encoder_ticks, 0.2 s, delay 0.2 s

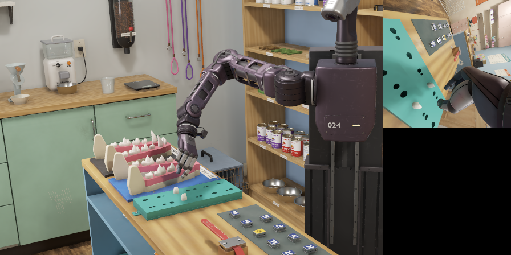R joints 76 136 -105 122 121 -24 -91, 212 -484 103, 30 -39 -87, 78 62 0, 14, tips 13 21 104, 13 58 106, 5 37 62, -8 34 56, -18 33 50. Torso joints 711. Base. Camera 1787 19 712, -92 -27 -27, -27 96 -5
2915,3592,851,3433,3428,1777,1013,14,13,21,104,13,58,106,5,37,62,-8,34,56,-18,33,50,711,0,0,2048

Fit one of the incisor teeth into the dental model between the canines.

2934,3492,724,3418,3357,1924,1026,13,13,21,104,12,58,106,5,37,62,-8,34,56,-17,33,50,711,0,0,2048
